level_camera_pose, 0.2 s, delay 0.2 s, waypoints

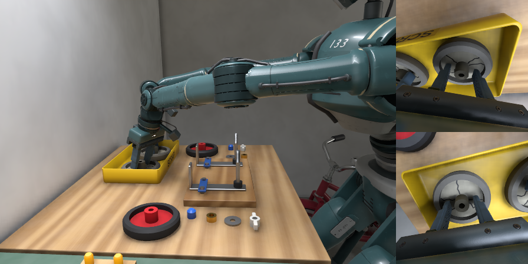R -168 301 1004, 0 100 0, -11 0 -99, 46. L -185 301 851, -29 94 18, -53 0 -85, 46. Base. Camera 1137, -1 24 97, 100 3 0
R458575501500600500489500401046 L454575463471594518447500415046 B500500500

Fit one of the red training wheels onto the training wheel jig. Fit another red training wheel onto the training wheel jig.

R459571501500600500490500400046 L454568460470594518448500415046 B499500500
